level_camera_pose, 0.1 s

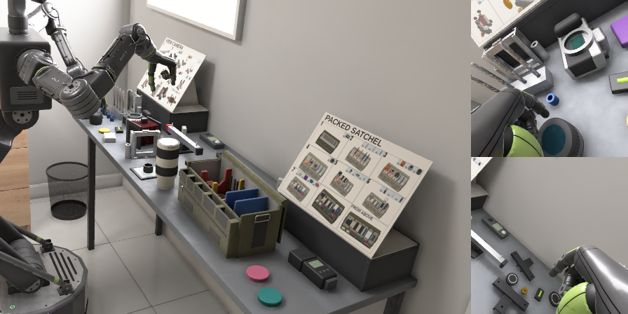R -197 446 1667, 13 99 12, 74 -17 65, 45, tips 15 6 124, 15 87 125, 6 44 74, -10 40 66, -21 39 60. L -565 762 2205, -3 100 -4, -65 -5 -76, 50, tips 15 -2 125, 15 -91 125, 6 -43 74, -10 -40 66, -21 -39 59. Base. Camera 814, 5 38 92, 99 -12 0
R451611667513599512574483565045t500500500i500500500m500500500r500500500l500500500 L359691801497600496435495424050t500500500i500500500m500500500r500500500l500500500 B500500500

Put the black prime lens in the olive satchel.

R451611667513598512574483565045m500500499r500500499 L359692801497600496434495425050i500500501
